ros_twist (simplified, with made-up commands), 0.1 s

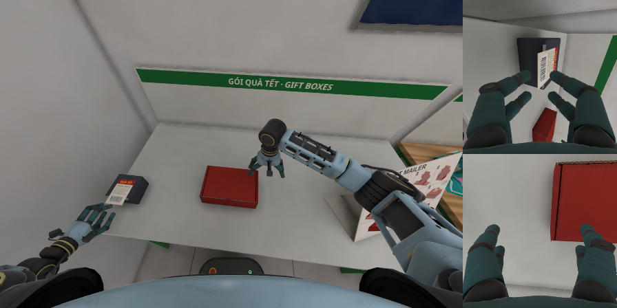R 469 -144 160, 1 -9 -100, 11 99 -9, 112, tips 19 -66 131, 19 66 131, -19 66 131, -19 -66 131. L 322 491 97, 88 -11 -47, 46 -5 89, 26, tips 18 22 131, 19 -21 131, -19 -21 131, -19 21 131. Base. Head 0 52. Camera 127 2 711, 61 0 -79, 0 -100 0

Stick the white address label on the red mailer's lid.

right_twist: {linear: {x: -0.002, y: -0.003, z: -0.003}, angular: {x: 0.00, y: 0.00, z: 0.00}}
right_gripper: {position: 0.112}
right_thumb: {thumb_x: 0.000, thumb_y: 0.000, thumb_z: 0.000}
right_index: {index_x: 0.000, index_y: 0.000, index_z: 0.000}
right_middle: {middle_x: 0.000, middle_y: 0.000, middle_z: 0.000}
right_ring: {ring_x: 0.000, ring_y: 0.000, ring_z: 0.000}
left_twist: {linear: {x: 0.071, y: 0.003, z: -0.040}, angular: {x: 0.04, y: 0.01, z: 0.04}}
left_gripper: {position: 0.011}
left_thumb: {thumb_x: 0.000, thumb_y: -0.021, thumb_z: -0.003}
left_index: {index_x: 0.000, index_y: 0.037, index_z: -0.016}
left_middle: {middle_x: 0.000, middle_y: 0.027, middle_z: -0.011}
left_ring: {ring_x: 0.000, ring_y: -0.027, ring_z: -0.011}
cmd_vel: {linear: {x: 0.000, y: 0.000}, angular: {z: 0.00}}
head: {pan: 0.00, tilt: 0.00}
